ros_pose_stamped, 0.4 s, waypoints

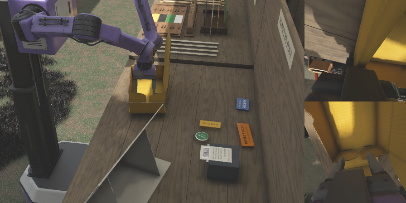R 505 -107 88, 0 -1 -100, 99 13 0, 71. L 431 129 29, -37 -5 -93, 14 -99 0, 14. Base. Camera 749 -1527 1011, -12 82 -56, 99 15 0
right_pose: {position: {x: 0.5046, y: -0.1071, z: 0.0882}, orientation: {x: 0.658, y: 0.753, z: -0.003, w: 0.004}}
right_gripper: {position: 0.0706}
left_pose: {position: {x: 0.4306, y: 0.1285, z: 0.0294}, orientation: {x: 0.979, y: 0.070, z: -0.190, w: 0.014}}
left_gripper: {position: 0.0138}
base: {forward: 0.0000, left: 0.0000, turn_left: 0.000}

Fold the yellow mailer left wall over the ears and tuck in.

right_pose: {position: {x: 0.5034, y: -0.1080, z: 0.0761}, orientation: {x: 0.658, y: 0.753, z: -0.002, w: 0.002}}
right_gripper: {position: 0.0721}
left_pose: {position: {x: 0.4321, y: 0.1288, z: 0.0144}, orientation: {x: 0.979, y: 0.070, z: -0.193, w: 0.015}}
left_gripper: {position: 0.0127}
